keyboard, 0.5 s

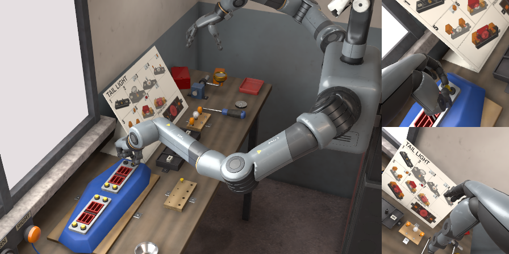R 55 822 1749, 0 100 0, -96 0 28, 96, tips 17 -13 122, 29 106 123, 6 107 125, -18 107 121. L -198 1100 1415, 0 100 9, 66 7 -75, 0, tips 17 -34 107, 25 -56 109, 6 -45 63, -13 -42 57. Base. Camera 1181, 0 56 83, 100 -1 0

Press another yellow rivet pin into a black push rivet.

L> a1 f13 s1 thumb 0 -5 -2 index -1 5 -2 ring 0 -1 0
